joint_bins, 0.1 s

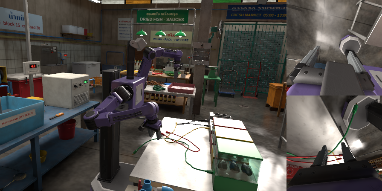R joints 137 119 53 127 60 116 90, 344 -381 851, 10 41 -90, -94 35 5, 45. L joints 167 -14 -51 98 50 -102 -20, 364 459 1112, 0 0 -100, 0 -100 0, 94. Torso joints 631. Base. Camera 539 -1496 1357, -24 95 -22, 97 25 5

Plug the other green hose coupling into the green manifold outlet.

118 138 138 132 123 138 128 122 128 128 128 128 128 128 128 255 128 128 128 128
